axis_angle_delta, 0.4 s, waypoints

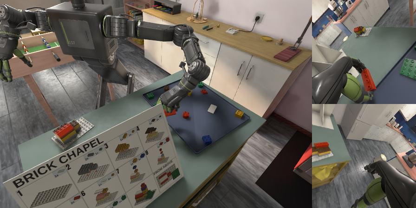R 379 -130 227, 0 0 -100, 100 0 0, 96, tips 15 -12 123, 21 106 124, 4 106 125, -13 107 122, -28 104 102. L 340 530 98, 1 0 -100, -51 86 0, 59, tips 15 -9 124, 24 -83 125, 6 -83 125, -10 -43 56, -22 -42 51. Base. Camera 859 588 626, -71 -16 -69, -22 98 1

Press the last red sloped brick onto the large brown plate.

right position: 0.0 0.0 0.0
left position: 1.0 -5.8 0.3; rotation: 0.01 0.00 -1.00 17.7; gripper: 4.4; thumb: 0.1 -1.1 -0.1; index: -0.1 0.8 0.0; middle: 0.0 0.6 0.0; ring: 0.0 0.0 0.0; little: 0.0 0.0 0.0
